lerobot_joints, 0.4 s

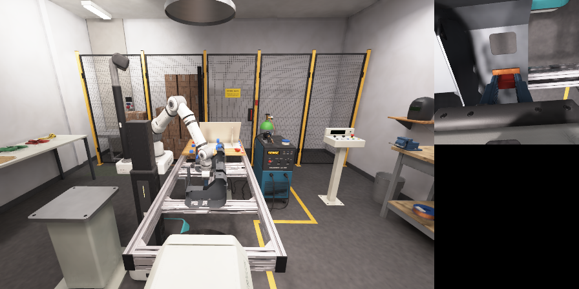R joints 126 46 101 0 33 -36, -261 -444 32, -1 0 -100, 100 1 -1, 27. Torso joints 605. Base. Camera -1298 -544 638, 95 3 -30, 3 -100 0
{"j1.pos": 125.8, "j2.pos": 45.6, "j3.pos": 101.3, "j4.pos": -0.3, "j5.pos": 32.8, "j6.pos": -36.0, "grip.pos": 25, "t1.pos": 605.2, "forward.pos": 0.0, "left.pos": 0.0, "turn_left.pos": 0.0}

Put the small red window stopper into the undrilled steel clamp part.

{"j1.pos": 125.8, "j2.pos": 46.5, "j3.pos": 101.2, "j4.pos": -0.3, "j5.pos": 32.0, "j6.pos": -36.0, "grip.pos": 0, "t1.pos": 605.2, "forward.pos": -0.1, "left.pos": 0.0, "turn_left.pos": 0.0}
